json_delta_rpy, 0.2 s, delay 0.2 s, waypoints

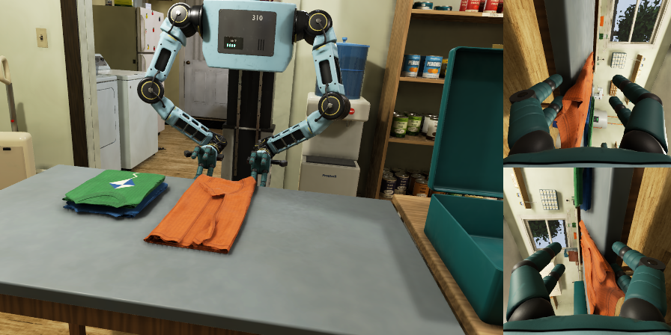R 312 -98 30, 99 0 -13, -13 0 -99, 70, tips 19 -43 131, 19 43 131, -19 43 131, -19 -43 131. L 306 90 29, 99 0 -12, 12 0 99, 69, tips 19 43 131, 19 -42 131, -19 -43 131, -19 43 131. Base. Camera 1447 208 413, -95 -11 -30, -14 99 6

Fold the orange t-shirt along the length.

{"right": {"position": {"x": 0.6, "y": 0.2, "z": 9.7}, "rotation": {"roll": 0.1, "pitch": -0.1, "yaw": 0.0}, "thumb": {"thumb_x": 0.0, "thumb_y": -0.2, "thumb_z": 0.0}, "index": {"index_x": 0.0, "index_y": -0.1, "index_z": 0.0}, "middle": {"middle_x": 0.0, "middle_y": -0.1, "middle_z": 0.0}, "ring": {"ring_x": 0.0, "ring_y": 0.1, "ring_z": 0.0}}, "left": {"position": {"x": 3.8, "y": -0.1, "z": 10.8}, "rotation": {"roll": 0.0, "pitch": 0.3, "yaw": 0.0}, "thumb": {"thumb_x": 0.0, "thumb_y": -0.2, "thumb_z": -0.2}, "index": {"index_x": 0.0, "index_y": -0.4, "index_z": 0.0}, "middle": {"middle_x": 0.0, "middle_y": 0.2, "middle_z": 0.0}, "ring": {"ring_x": 0.0, "ring_y": 0.0, "ring_z": -0.1}}, "base": {"forward": -0.2, "left": 0.0, "turn_left": 0.0}}
